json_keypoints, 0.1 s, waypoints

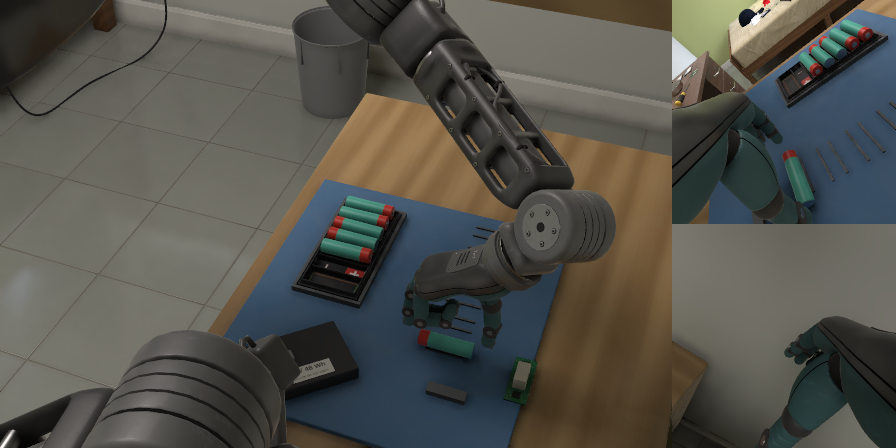R 535 -382 309, 0 0 -100, 100 0 0, 96, tips 15 -12 123, 21 106 124, 4 106 125, -13 107 122. L 430 125 46, 0 -1 -100, 100 0 0, 52, tips 14 -1 124, 15 -93 125, 6 -43 74, -10 -41 66. Camera 578 -591 830, -28 70 -66, 93 36 -1
{"right": {"points": [535.0, -382.4, 429.4, 477.0, -382.3, 309.4, 593.0, -382.4, 309.4], "thumb": [14.9, -12.0, 123.1], "index": [21.1, 105.6, 124.2], "middle": [3.9, 106.3, 125.3], "ring": [-12.6, 106.7, 121.6]}, "left": {"points": [430.8, 125.9, 165.6, 466.7, 125.1, 45.4, 394.2, 125.4, 45.7], "thumb": [14.5, -0.5, 124.3], "index": [14.6, -92.8, 125.4], "middle": [6.1, -43.3, 74.0], "ring": [-10.0, -40.7, 65.8]}}

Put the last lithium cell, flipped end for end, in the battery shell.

{"right": {"points": [535.0, -382.4, 429.4, 476.9, -382.3, 309.4, 592.9, -382.4, 309.4]}, "left": {"points": [429.1, 125.7, 156.9, 466.9, 125.9, 37.3, 393.9, 124.9, 36.5], "index": [14.6, -92.6, 125.4], "middle": [6.1, -43.3, 74.2], "ring": [-10.0, -40.7, 65.9]}}
